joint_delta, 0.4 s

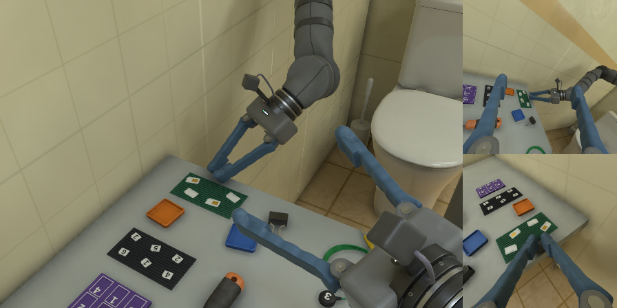R joints 81 10 -122 99 18 -54 -63, 560 129 19, 64 52 -57, 63 -78 0, 7. L joints -31 46 43 115 150 -69 152, 417 398 258, 66 -75 -7, -68 -64 36, 124. Camera 423 743 568, 14 -77 -63, -99 -17 -1

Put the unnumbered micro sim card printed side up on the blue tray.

R486489514500537441523501
